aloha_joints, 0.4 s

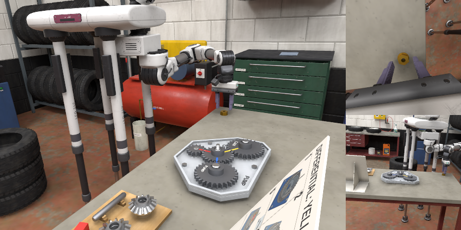R joints -79 98 81 137 78 91 -139, 557 56 40, -1 0 -100, -99 16 1, 51. Torso joints 568. Base. Camera 724 -1100 429, -32 88 -34, 94 33 -4
[-1.385, 1.704, 1.407, 2.388, 1.354, 1.587, -2.423, 0.47, 0.568, 0.000, 0.000, 0.000]

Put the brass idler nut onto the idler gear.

[-1.385, 1.687, 1.467, 2.399, 1.412, 1.559, -2.443, 0.12, 0.568, 0.000, 0.000, 0.000]
